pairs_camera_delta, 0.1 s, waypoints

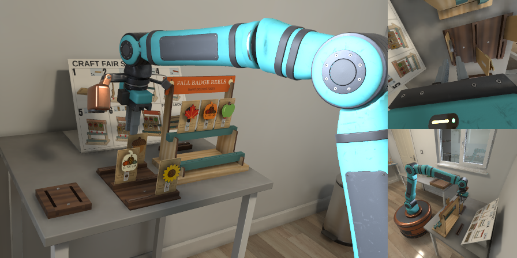R -174 -3 1080, -16 91 39, 56 40 -73, 18. Camera 518, 13 -93 -33

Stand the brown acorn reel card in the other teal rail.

position x=-6 y=+15 z=+6 rotation rx=+0.3 ry=-0.2 rz=+0.2
